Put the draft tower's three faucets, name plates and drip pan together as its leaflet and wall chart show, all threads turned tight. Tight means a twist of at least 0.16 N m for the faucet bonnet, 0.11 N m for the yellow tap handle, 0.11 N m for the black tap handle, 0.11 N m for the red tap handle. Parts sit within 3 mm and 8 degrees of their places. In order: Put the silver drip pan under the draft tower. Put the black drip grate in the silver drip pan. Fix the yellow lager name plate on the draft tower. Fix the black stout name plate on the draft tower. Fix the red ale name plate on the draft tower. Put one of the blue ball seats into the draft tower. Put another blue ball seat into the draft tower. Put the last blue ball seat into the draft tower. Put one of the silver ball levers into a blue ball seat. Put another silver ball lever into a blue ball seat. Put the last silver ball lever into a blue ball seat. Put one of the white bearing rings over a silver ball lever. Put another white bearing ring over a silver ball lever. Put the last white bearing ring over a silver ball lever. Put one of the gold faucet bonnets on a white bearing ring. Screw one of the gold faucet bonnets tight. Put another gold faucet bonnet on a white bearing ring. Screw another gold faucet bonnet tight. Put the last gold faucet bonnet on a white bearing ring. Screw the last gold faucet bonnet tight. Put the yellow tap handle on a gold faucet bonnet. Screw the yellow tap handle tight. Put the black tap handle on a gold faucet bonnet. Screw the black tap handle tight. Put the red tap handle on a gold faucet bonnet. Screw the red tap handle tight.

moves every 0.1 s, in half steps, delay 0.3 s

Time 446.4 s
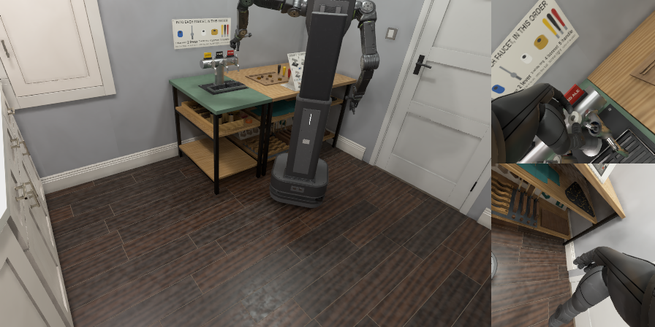C533 R716699748516598489512510599081t513490603i518589604m503590605r490590602l476588586e696596686 L493620833498600503551504414009t514476590i515447592m505463557r491465551l482466545e511523761

hold
hold
L503498502
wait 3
L501512498
L502524497501500498500
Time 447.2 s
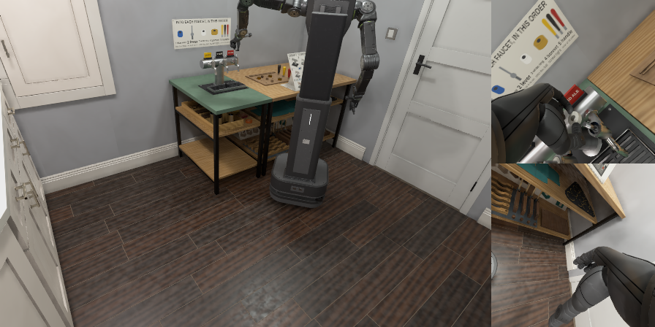C533 R716700748516598489512510599081t513490603i518589604m503590605r489590602l476588586e696596686 L493620834498600503551504414009t514476590i515447592m505463557r491465551l482466545e511523761

L501528498
L503524499
L501514498
L503510499
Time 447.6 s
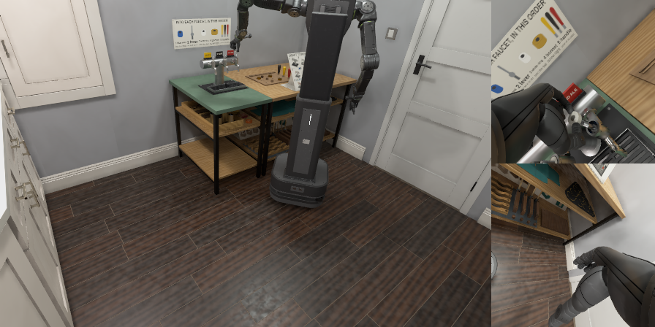C533 R716700748516598489512510599081t513490603i518589604m503590605r489590602l476588586e696596686 L493623833499600503551504414009t514476590i515447592m505463557r491465551l482466545e511524762

L503506499
L503504499
L503504499
L501504498
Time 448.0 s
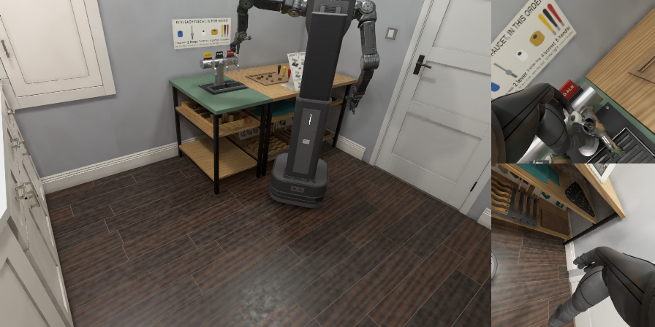C533 R716700748516598488512510599081t513490603i518589604m503590605r489590602l476588586e696596686 L493626834499600504551504414009t514476590i515447592m505463557r491465551l482466545e510526763

hold
hold
hold
L504508500
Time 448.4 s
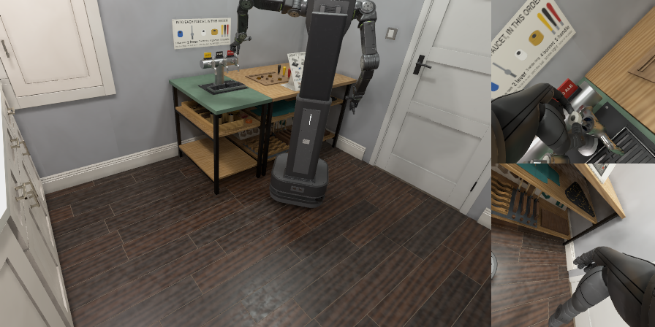C533 R716700748516598489512510599081t513490603i518589604m503590605r490590602l476588586e696596686 L493627833499600504551504414009t514476590i515447592m505463557r491465551l482466545e510527763

L506518502
L506524502
L504526500502500501500
L504524500
L503520499
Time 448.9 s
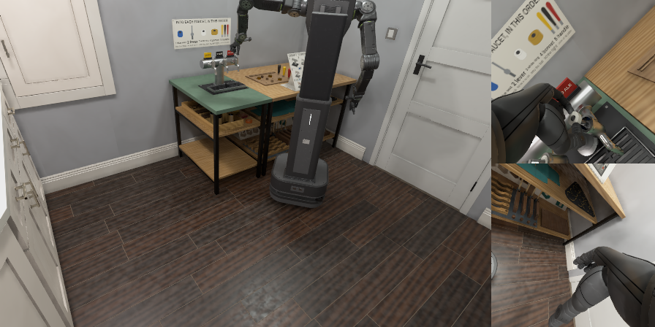C533 R716700748516598489512510599081t513490603i518589604m503590605r489590602l476588586e696596686 L494628834499600504551504414009t514476590i515447592m505463557r491465551l482466545e510528764

L503516499
L503510499
hold
hold
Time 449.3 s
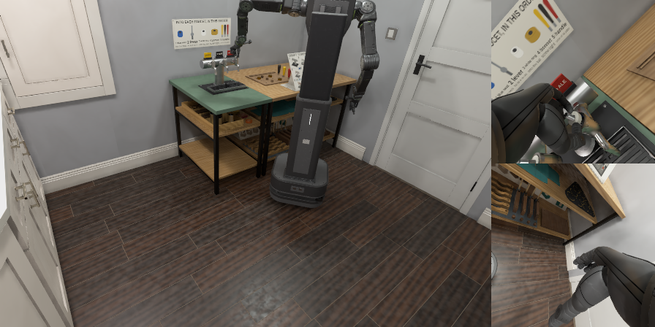C533 R716699748516598489512510599081t513490603i518589604m503590605r489590602l476588586e696596686 L494633834499600504551504414009t514476590i515447592m505463557r491465551l482466545e510532766

hold
L502498501
L502496501t501499500l501501501
L502498501
L500500500
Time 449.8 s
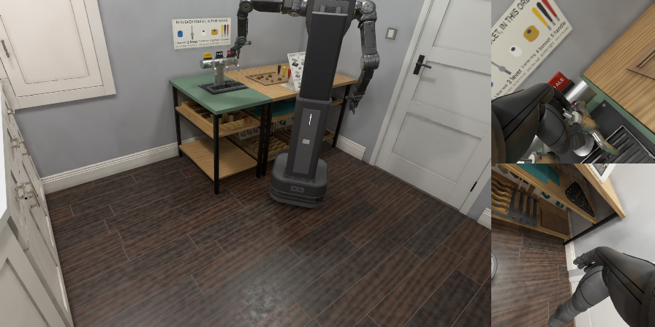C533 R716700748516598489512510599081t513490603i518589604m503590605r489590602l476588586e696596686 L494634834499600505551505414009t514476590i515447592m505463557r491465551l482466545e510532766

hold
hold
hold
Li500502499
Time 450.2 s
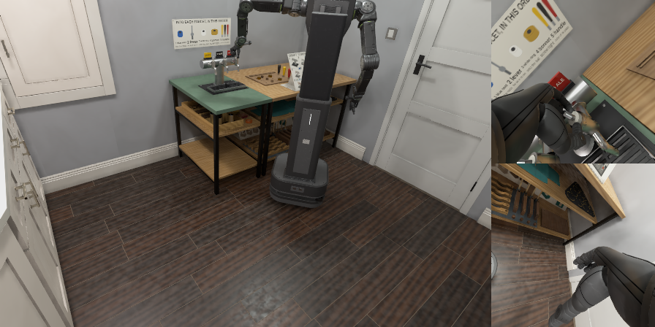C533 R716700748516598489512510599081t513490603i518589604m503590605r489590602l476588586e696596686 L494634834499600504551505414009t515476591i515447592m505463557r491465551l482467546e510532766

Lt500500501i500501500
Lt500501500i500499500
Lt500502500i500498500
Lt500503500i500498499
Lt499504501i499497500
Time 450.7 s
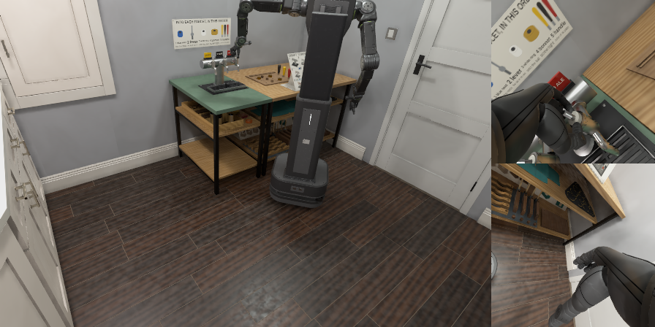C533 R716700748516598489512510599081t513490603i518589604m503590605r489590602l476588586e696596686 L494634834499600504551504414009t515476591i515447592m505463557r491465551l482467546e510532766

Lt499508501i499492500m500500502r500500501l500500501
Lt498508501i499494500m500501504r500501502
Lt499507500m500501504r500501503l500500503
Lt499500500m500500503l500501502
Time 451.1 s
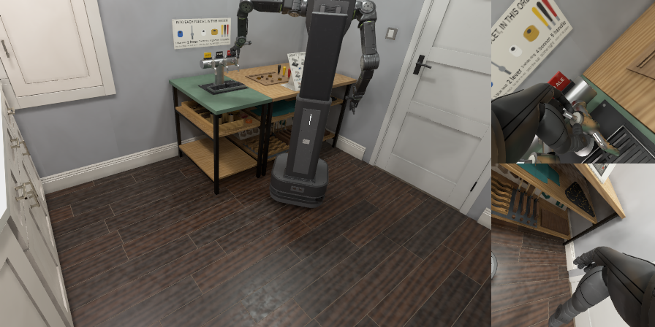C533 R716699748516598489512510599081t513490603i518589604m503590605r490590602l476588586e696596686 L494634834499600504551504414012t515478590i514444592m505463557r491465551l482467546e510532766

Lt500497500m500500502r500500502l500500501
L503498499l500500501
L503490499r500500501
L503478499
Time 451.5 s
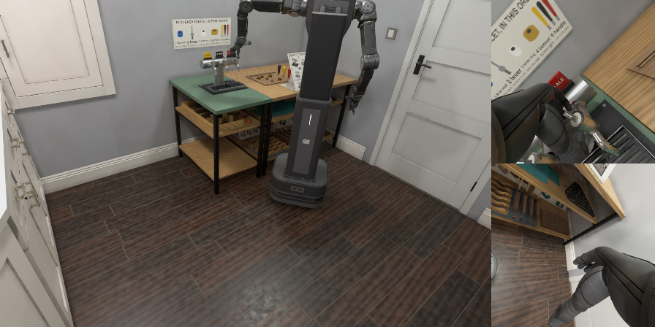C533 R716699748516598489512510599081t513490603i518589604m503590605r489590602l476588586e696596686 L494634834499600504551504414022t513486591i514439592m505464561r491466554l482467549e510532766

L503462499
L503450499
L503446499
L503448499
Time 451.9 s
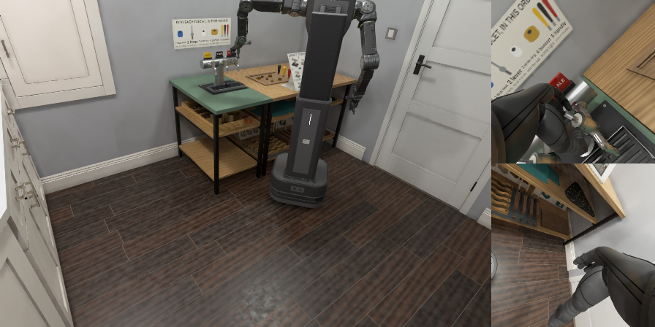C533 R716700748516598488512510599081t513490603i518589604m503590605r489590602l476588586e696596686 L494633834499600504551505414019t513483591i514439592m505464562r491466555l482467550e510531766

L501458498
hold
L502488501
hold
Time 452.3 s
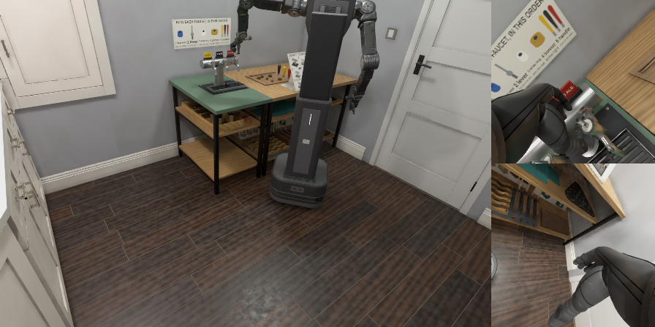C533 R716700748516598489512510599081t513490603i518589604m503590605r489590602l476588586e696596686 L494624834498600504551505414019t513483591i514438592m505464562r491466555l482467550e510526762

hold
hold
hold
Lt501502503i500497505m500500504
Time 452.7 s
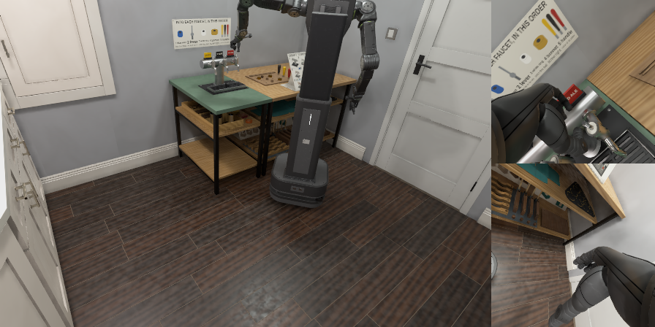C533 R716699748516598489512510599081t513490603i518589604m503590605r489590602l476588586e696596686 L494621834499600504551505414019t513483591i514438592m505464562r491466555l482467550e511524761

Lt501509510i501489511m499496519
Lt500519513i503479512m499476537
Lt501524508i506480507m499456536
Lt500517503i505486502m500453522
Lt499509500m502471506
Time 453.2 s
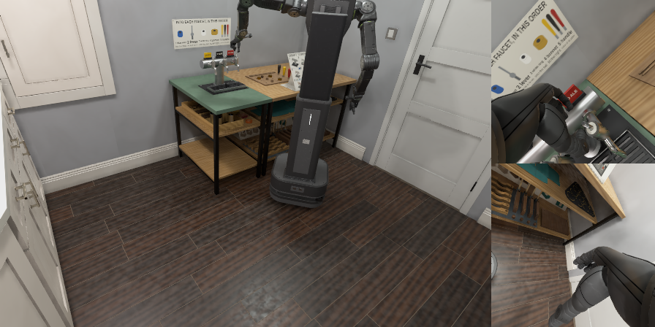C533 R716700748516598489512510599081t513490603i518589604m503590605r489590602l476588586e696596686 L494621834499600504551505414029t514488598i514430601m505463575r491466555l482467550e511524761

Lt498504499i501497499m501486500
Li501499500
Lm500497500
hold
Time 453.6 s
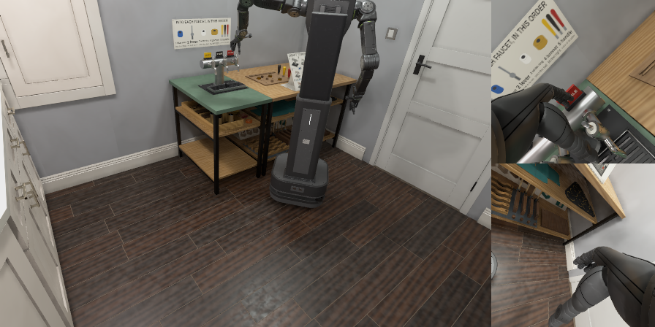C533 R716699748516598489512510599081t513490603i518589604m503590605r489590602l476588586e696596686 L494621834499600504551505414081t514509604i519412605m505415605r491466555l482467550e511524761

hold
L506496499502508501500t500492502i500503501m500503500
L512492500502518504500t500486501i500508501m500509500
L524488503504528505500t500484501i500511501m500512500
L536484507503536507500t500488500i500512500m500512500
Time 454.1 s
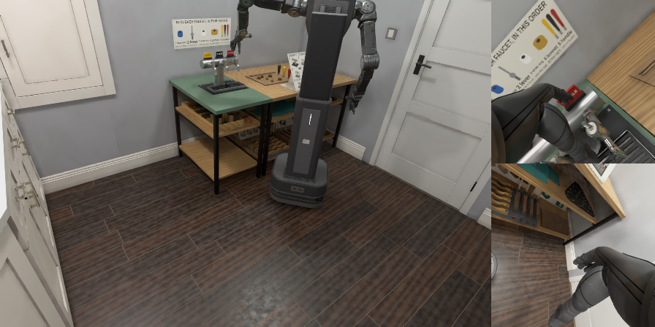C533 R716699748516598489512510599081t513490603i518589604m503590605r489590602l476588586e696596686 L494621834499600504551505414081t513511603i520411604m505410605r491466555l482467550e511524761

L554480513505542508500t500495500i500511500m500512500
L572478518505544508500t500497500i500499500m500501500
L594476524506544509500t500492500i500501500m500502500r500500499l501500499
L609474527506544509500t500497500i500501500m500502500r500500501l501500500
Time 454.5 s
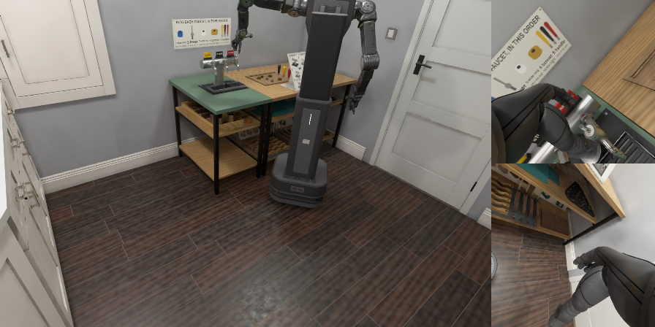C533 R716699748516598489512510599081t513490603i518589604m503590605r489590602l476588586e696596686 L498619835496600507536508407056t513493605i520425606m505424605r491466555l482467550e511523759

L621470530505544508500m500505500
L627470531506542506500t500502500i500504500r500500501l500500501
L629470533506540506500
L626472533506540506500t499500500i500499500
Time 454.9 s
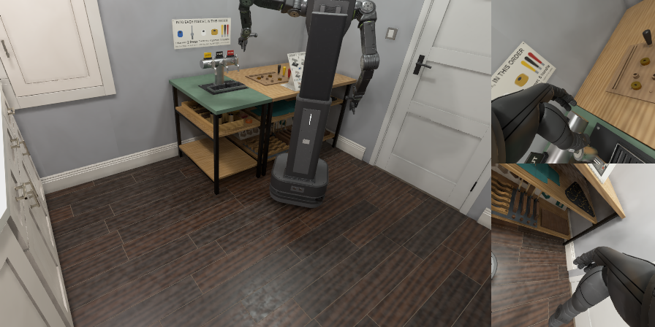C533 R716699748516598489512510599081t513490603i518589604m503590605r489590602l476588586e696596686 L513616839493599511510512401048t513488605i520427606m505428605r492466555l482467549e511522759

L618474531505542508500t500501500i500502500
L613476532505544508500
L604476534506546506500
L602476537506546506500
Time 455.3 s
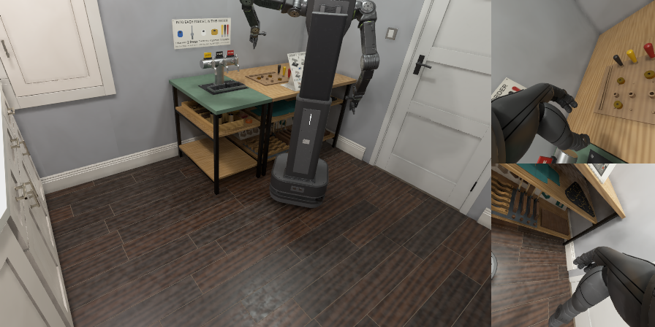C533 R716700748516598488512510599081t513490603i518589604m503590605r489590602l476588586e696596686 L532611844492599515489514402047t513490605i520430606m505431605r492466556l482467550e511522763

L597476538506546506500
L594476539506546509500
L590476541506546509500
L587478546507546507500
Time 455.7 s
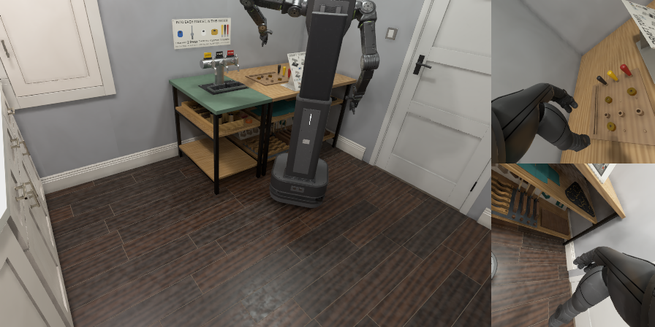C533 R716700748516598488512510599081t513490603i518589604m503590605r489590602l476588586e696596686 L550607850492598520463516408047t513490605i520432606m505431605r492466556l482467550e512524770

L581478547507546507500
L577478550507546507500
L575478553506546509500
L573478554506546509500
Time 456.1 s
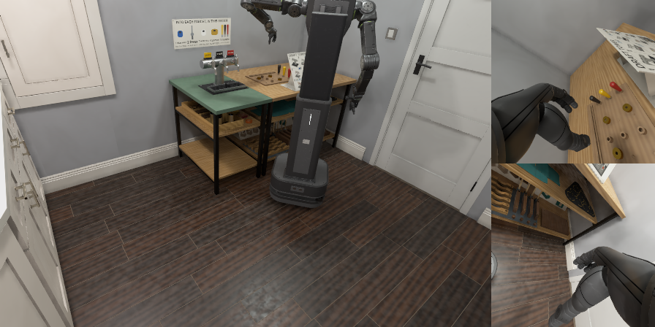C533 R716700748516598488512510599081t513490603i518589604m503590605r489590602l476588586e696596686 L565604858493597525439516422047t513490605i520432606m505431605r492466556l482467550e513530778

L567478555506546509500
L563478554507544507500
L555482552506542506500
L547484545506536506500
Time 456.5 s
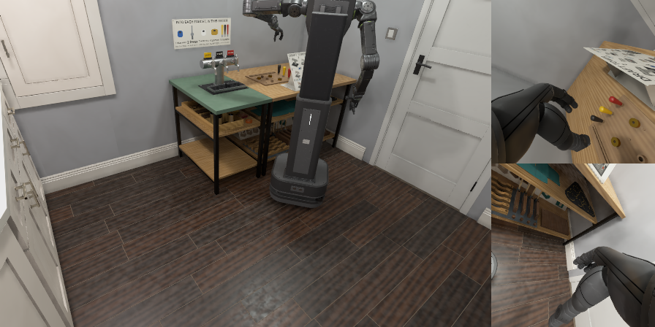C533 R716700748516598488512510599081t513490603i518589604m503590605r489590602l476588586e696596686 L579600868496595530418514444047t513490605i520432606m505431605r492466556l482467550e518546788

L539486539504530505500
L533486533504524505500e535520542
L522490521503516502500
hold
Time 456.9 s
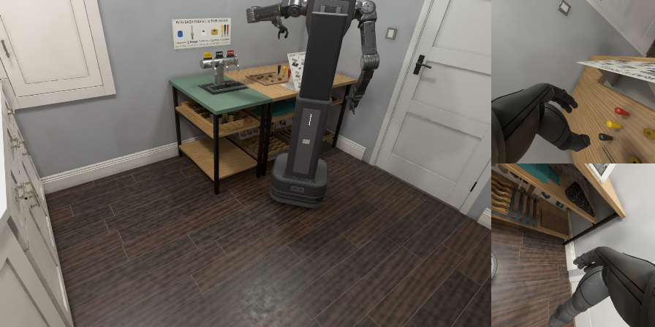C533 R717700748516598488512510599081t513490603i518589604m503590605r489590602l476588586e696596686 L588597877500595533407512465047t513490605i520432606m505431605r492466556l482467550e525555797

hold
hold
L499498497
hold
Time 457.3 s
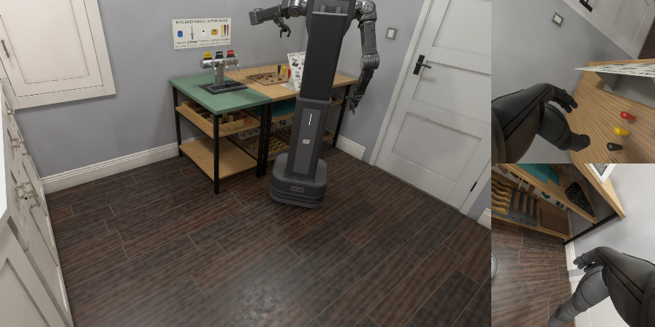C533 R717700748516598488512510599081t513490603i518589604m503590605r489590602l476588586e696596686 L592596881502594534404511474047t513490605i520432606m505431605r492466556l482467550e528556801

hold
hold
L499498497
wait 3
L499500497
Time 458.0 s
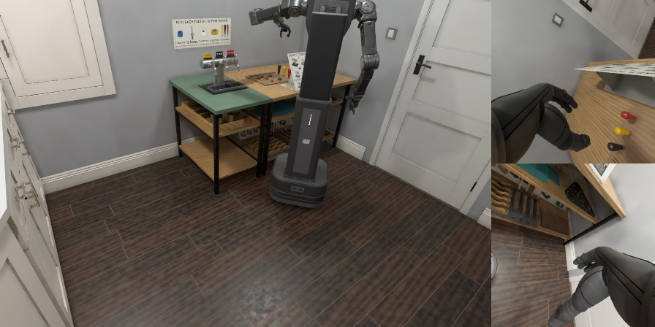C533 R717700748516598488512510599081t513490603i518589604m503590605r490590602l476588586e696596686 L591596881502594534404512474047t513490605i520432606m505431605r492466556l482467550e528556800

R501508498e501508498 L499506497e500506500
R501522498e501522498 L499520497e500520500
R501538498e500538500 L502536497e500538500
R501552498e500550504 L502552497e502550501
R501560498e498556506 L502560497e502554501
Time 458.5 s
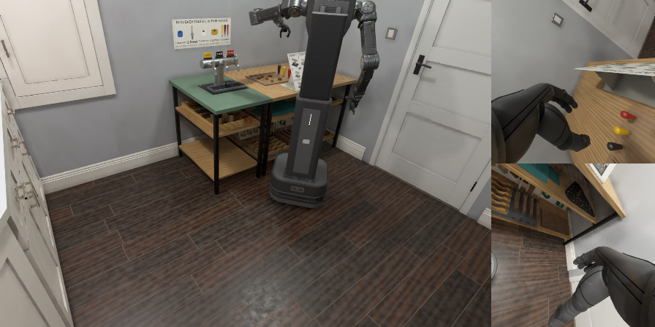C533 R717700748516598488512510599081t513490603i518589604m503590605r490590602l476588586e696596686 L591597881502594534404512474047t513490605i520432606m505431605r492466556l482467550e528557800

R501562498e498558506 L501560498e502554501
R501558498e501556503 L501554498e502554501
R501556498e501554503 L501554498e502554501
R501550498e501550498 L501548498e500552500
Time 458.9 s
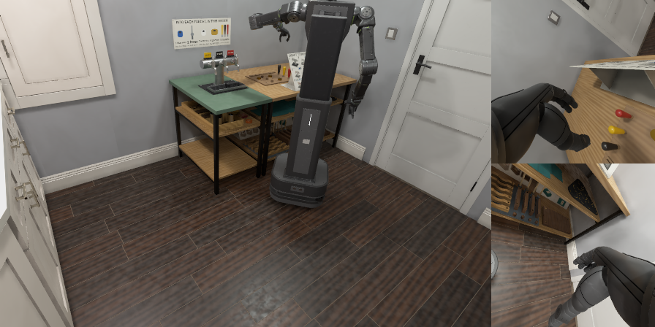C533 R717709748516598488511510599081t513490603i518589604m503590605r489590602l476588586e696604687 L591606881502594534404512474047t513490605i520432606m505431605r492466556l482467550e528564800

R501550498e501552498 L501550498e500552500
R500552500e501552498 L501550498e500552500
R500552500e500554500 L502552497e500554500
R500550500e499552497 L500548496e500552500
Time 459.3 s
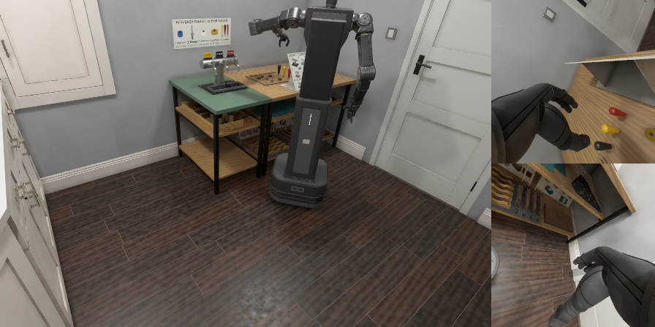C533 R717720748516598488512510599081t513490603i518589604m503590605r490590602l476588586e696615687 L591616881502594534404512474047t513490605i520432606m505431605r492466556l482467550e528575800

R501542498e498548492 L500540496e500550500
R499528497e499534490 L499526497e499536502
L501512498
hold
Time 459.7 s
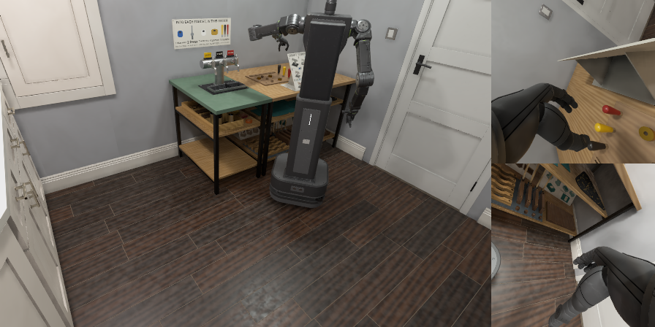C533 R717728748516598488512510599081t513490603i518589604m503590605r489590602l476588586e696624687 L591624881502594534404511474047t513490605i520432606m505431605r492466556l482467550e528584800

R501502498
hold
hold
hold
L501526498494498501500
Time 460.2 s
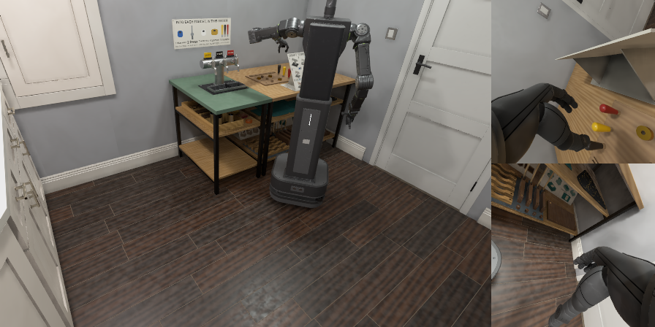C533 R717730748516598488512510599081t513490603i518589604m503590605r489590602l476588586e696626686 L591626881502594534404512474047t513490605i520432606m505431605r492466556l482467550e527586800

L502554501490496501500
L502588504486492500500
L504610505486492500500
L504624505483490501500
L502632504481490500500
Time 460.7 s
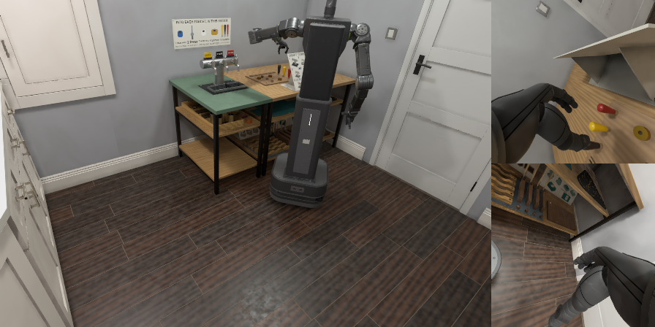C533 R717730748516598488512510599081t513490603i518589604m503590605r489590602l476588586e696626686 L591630881502595532404511473047t513490605i520432606m505431605r492466556l482467550e528588801

L502628504478490500500
L502622504478488500500
L504604505476488501500
L503586502476488501500
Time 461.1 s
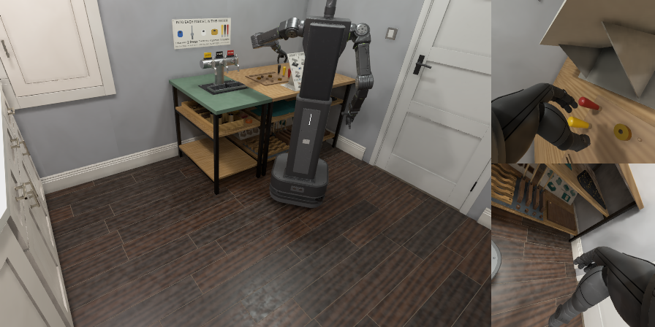C533 R717730748516598488512510599081t513490603i518589604m503590605r489590602l476588586e696626686 L592650882501598522406508467047t513490605i520432606m505431605r492466556l482467550e534596803

L502560501480490501500
L502540501486492500500
L503520499490494501500
L501508498
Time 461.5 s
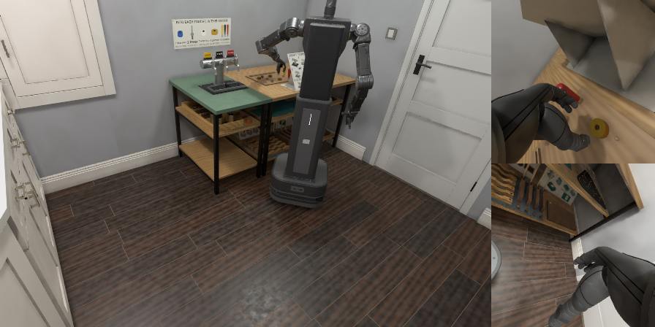C533 R717730748516598488512510599081t513490603i518589604m503590605r489590602l476588586e696626686 L592669883500600507408503460047t513490605i520432606m505431605r492466556l482467550e544604807

hold
hold
hold
L501512498503500499500
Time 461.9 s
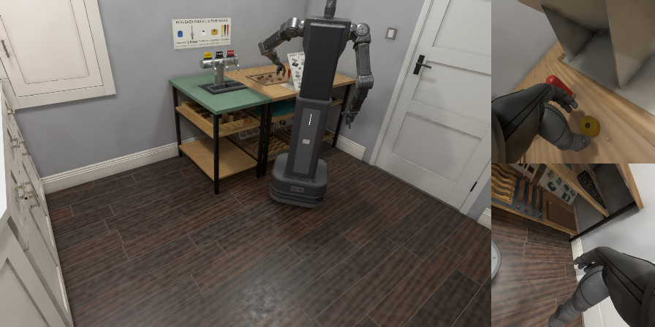C533 R717730748516598488512510599081t513490603i518589604m503590605r489590602l476588586e696626686 L592674883500600500410500456047t513490605i520432606m505431605r492466556l482467550e549606809

L501526498
L499536497
L499538497
L501532498
L501524498
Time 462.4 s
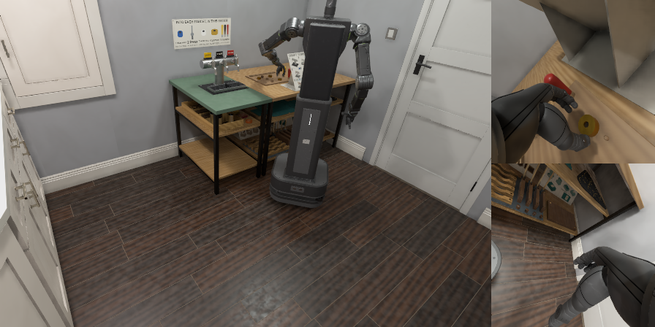C533 R717730748516598488512510599081t513490603i518589604m503590605r489590602l476588586e696626686 L592676883500600500410500456047t513490605i520432606m505431605r492466556l482467550e550607809

L501516498
hold
L501504498
hold
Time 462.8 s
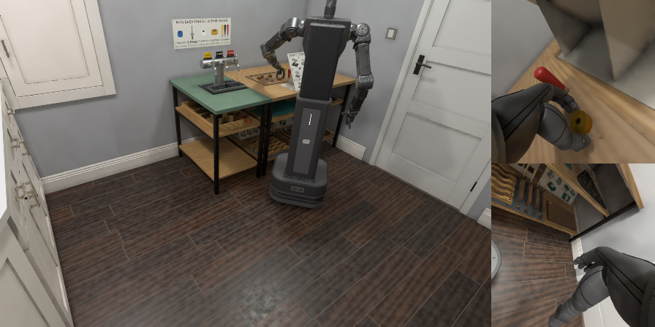C533 R717730748516598488512510599081t513490603i518589604m503590605r489590602l476588586e696626686 L592683883500600500410500456047t513490605i520432606m505431605r492466556l482467550e554610809

hold
L501498498500502500500
hold
hold
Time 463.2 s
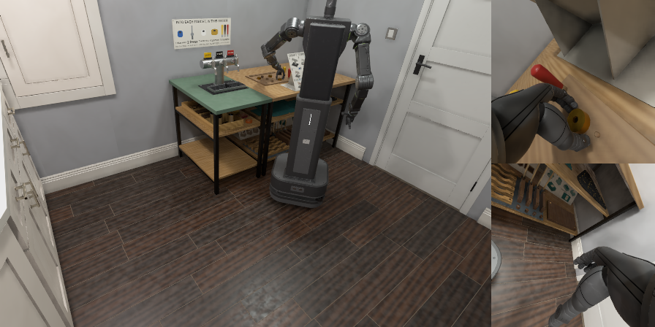C533 R717730748516598488512510599081t513490603i518589604m503590605r489590602l476588586e696626686 L592684883500600501410500456047t513490605i520432606m505431605r492466556l482467550e554610809

hold
L498498499t500495500i500505500m500505500
hold
Li500505500m500505500
Lt500496500i500506500m500505500
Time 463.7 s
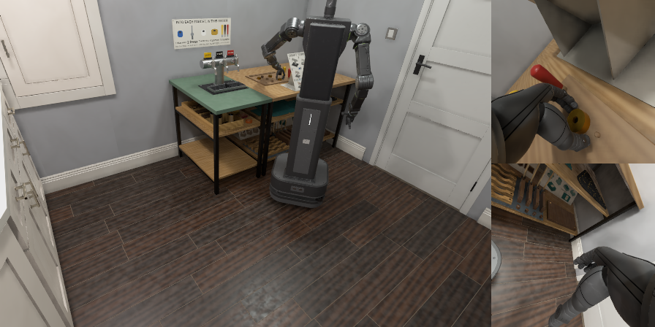C533 R717730748516598488512510599081t513490603i518589604m503590605r490590602l476588586e696626686 L592684883500600500410500457046t513490605i520432606m505431605r492466556l482467550e555610809

Lt500496500i500506500m500505500
Lt500496500i500507500m500505500
Lt500501500i500501500m500505500
Lt500498499i500503499m500501499
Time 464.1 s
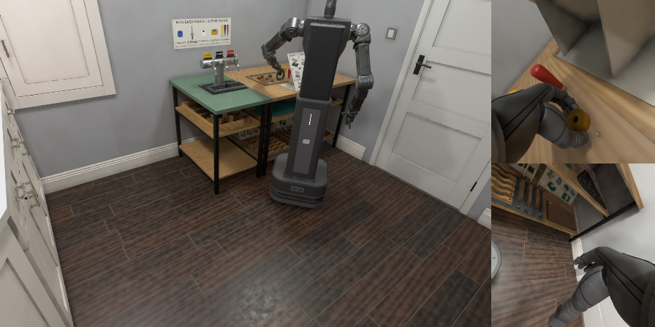C533 R717730748516598488512510599081t513490603i518589604m503590605r489590602l476588586e696626686 L592684883500600500410500457035t513485605i520438606m505437605r492466556l482467550e555610809

Lt501487498i499508498m500504498r500500498l500500499
Lt502478495i499511497m500507497l500500498
Lm500508497r500500497l501500498
Lt502480495i498512497l501500498
Lr500500498l501500498
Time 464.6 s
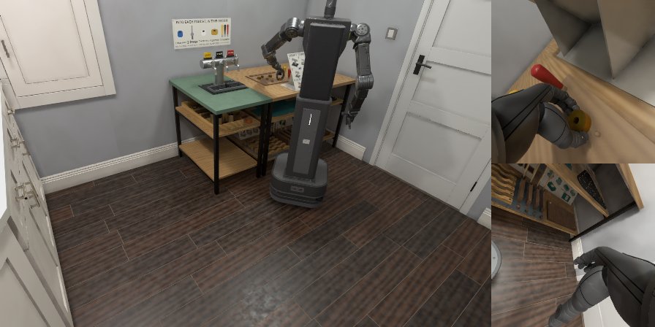C533 R717730748516598488512510599081t513490603i518589604m503590605r489590602l476588586e696626686 L592684883500600500410500457030t512484604i520441606m505441605r492466555l482467550e555610809

Lm500508498r500500498l500500498
Lr500500498l500500498
hold
L501494498r500500498l500500498
L501486498
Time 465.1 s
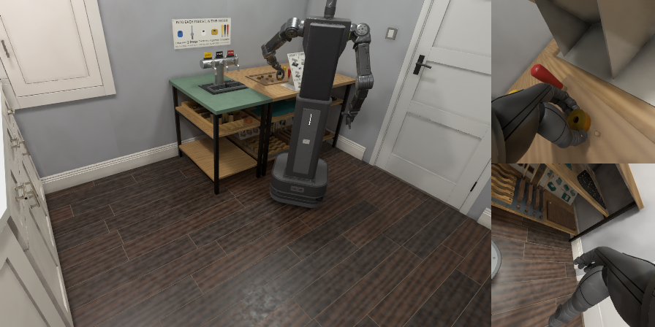C533 R717730748516598488512510599081t513490603i518589604m503590605r489590602l476588586e696626686 L592684883500600500410500457029t512483604i520441606m505442605r492466552l483467547e555610809

L501476498
L499468497t503480495r500499498l500499499e476480501
L500462496e472480499
L499458497
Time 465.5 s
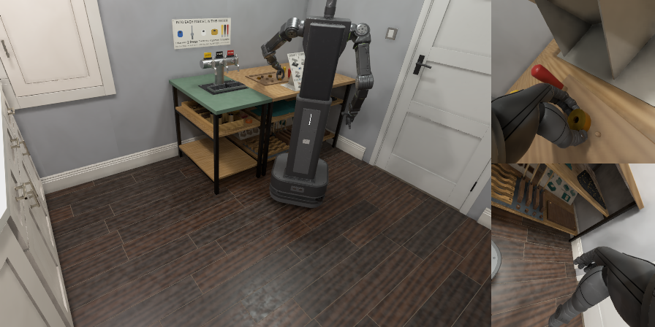C533 R717730748516598488512510599081t513490603i518589604m503590605r490590602l476588586e696626686 L592683883500600501410500457029t512483604i520441606m505442605r492466550l482467544e553610809

L499464497
L501476498t502479494i498513496r500499499l500499499
Lt502476493i498514496m500509496
Lt503474492i498516496m499511496
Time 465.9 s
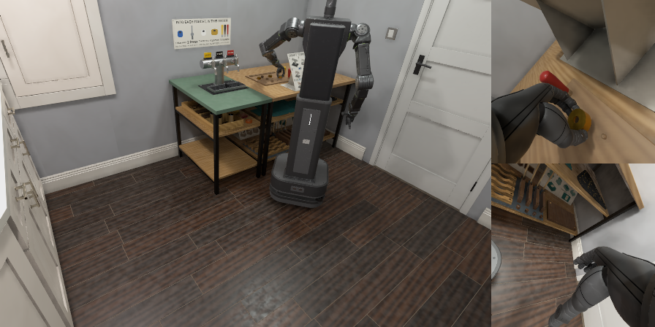C533 R717730748516598488512510599081t513490603i518589604m503590605r489590602l476588586e696626686 L592677883500600501410500457029t513483604i520441606m505442605r492466548l482466544e550607809

Lt503473491i498516495r500499499
hold
L499494497i498517495
L500472496500496500500
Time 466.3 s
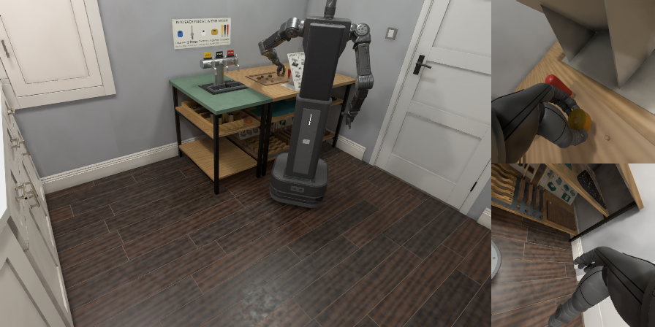C533 R717730748516598488512510599081t513490603i518589604m503590605r489590602l476588586e696626686 L592675883500600500410500457028t513483604i520441606m505442605r492465547l482465543e549606809

L500444493500494500500
L500412486500490500500
L498390473500488500500
L498382458500488500500
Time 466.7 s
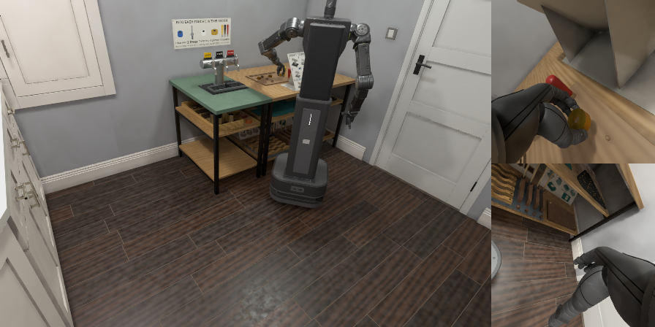C533 R717730748516598488512510599081t513490603i518589604m503590605r489590602l476588586e696626686 L592673883500600500410500456028t513482604i521441606m504442605r492464547l482465543e548606809

L498384444500488500500
L498396437498490499500
L498410437498490499500
L499428442498492499500
